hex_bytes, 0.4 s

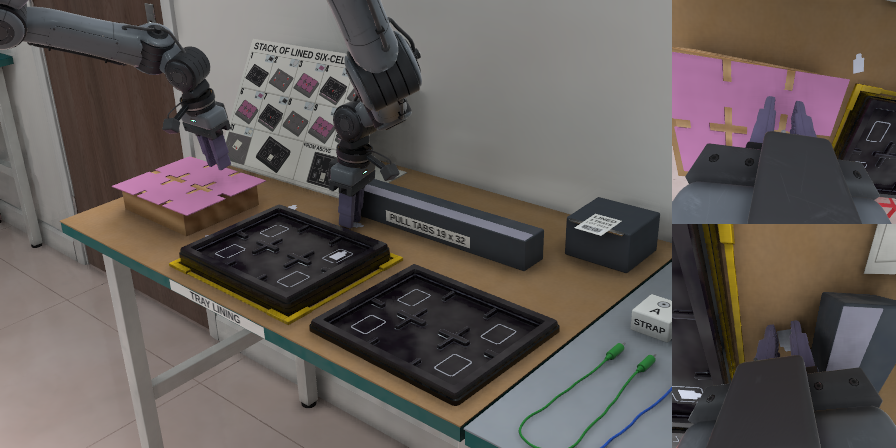R -20 718 1554, -12 99 7, 51 0 86, 19. L -285 629 1683, 15 98 15, 71 0 -70, 24. Base. Camera 732, -3 42 90, 100 7 0

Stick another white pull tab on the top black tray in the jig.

7EA8008018009817FDCE0800800800800800800BF6800800800
